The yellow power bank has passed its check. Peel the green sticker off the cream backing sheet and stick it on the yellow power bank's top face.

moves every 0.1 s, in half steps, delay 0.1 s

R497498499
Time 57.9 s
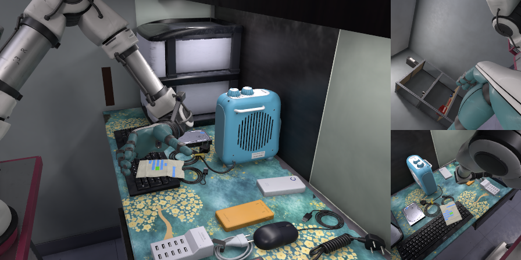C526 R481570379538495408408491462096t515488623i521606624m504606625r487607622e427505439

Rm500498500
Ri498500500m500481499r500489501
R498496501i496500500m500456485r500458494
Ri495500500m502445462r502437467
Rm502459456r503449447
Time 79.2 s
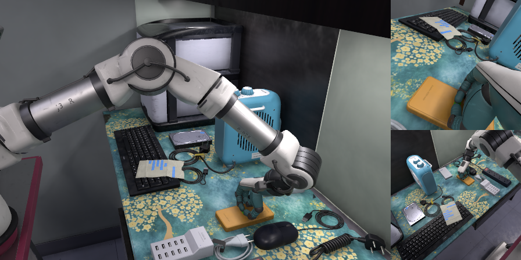C526 R531635413481598494465499594000t518537605i519556607m506543573r490540565e475535406

Ri500499500m500500497r500500497
hold
R497502499m500500498r500501498
R497496499t499494505i499506504m500501500r500501500
R496486500t498482509i497519508m500500502r500500503
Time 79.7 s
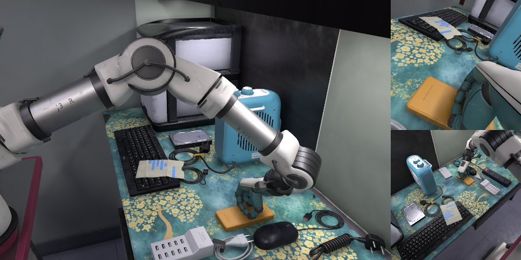C526 R532635413481598494465499594000t518538605i519555607m506543569r490541561e475535406

R494472501503500492500t497474510i496528509r500499505
R493462499505500482500t497477507i497525506m500500502
R491452500507500472500t497484503i499514502m500500503
R491450500508500470500t499494500i500504500
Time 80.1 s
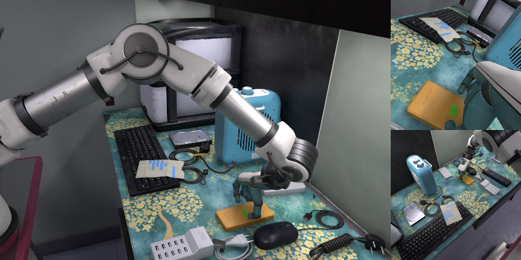C526 R531630412490599496465500594036t515513615i515583616m506543572r490540566e472529405

R488452499509500467500e454430497
R488456499509500467500i500499500
R487458500509498467500t501501500
R488460497509498467500
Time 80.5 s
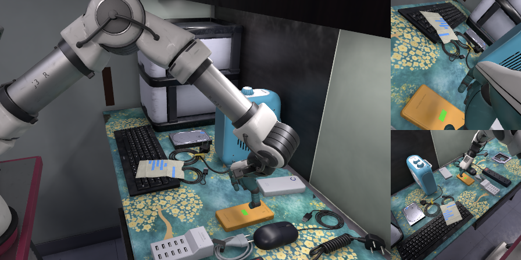C526 R530621412513599502465503594040t514509615i515585616m506543574r490540566e462514404

R485462496509500467500
R486464498507500468500
R486460498509500467500
R486460498510500469500
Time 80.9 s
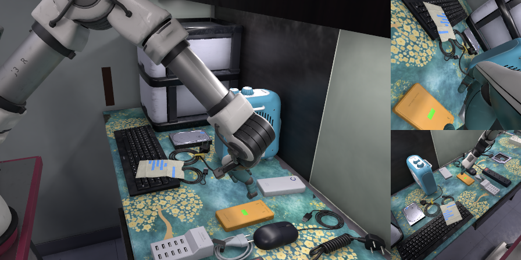C526 R529613412536593508466505594039t515510615i515584616m506543574r490540566e453502400

R486464498508500474500e467456425
R490470498503500483500e476462383
R495470498503500488500e482474396
R496480502e492490451
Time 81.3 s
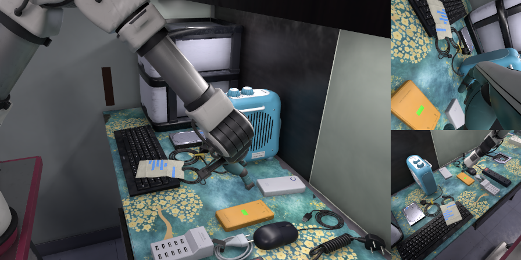C526 R527606411551585512467507594039t515510615i515584616m506543574r490540566e445493385

Re500500487
hold
R496498502
hold
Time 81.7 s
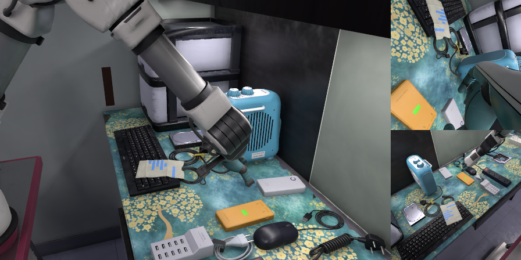C526 R527605411553584513467507594039t515510615i515584616m506543574r490540566e444491378

hold
hold
hold
hold
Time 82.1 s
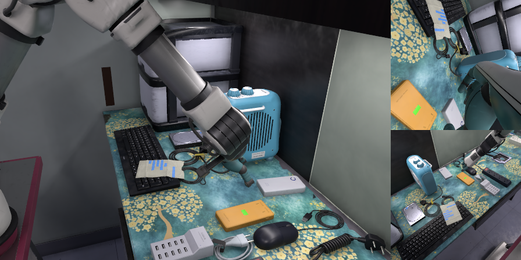C526 R527605411553584513467506594039t515510615i515584616m506543574r490540566e444491378

R498496501
hold
hold
hold
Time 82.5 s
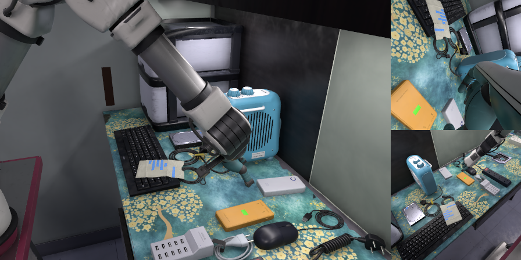C526 R527605411553584513467506594039t515510615i515584616m506543574r490540566e444491378

done
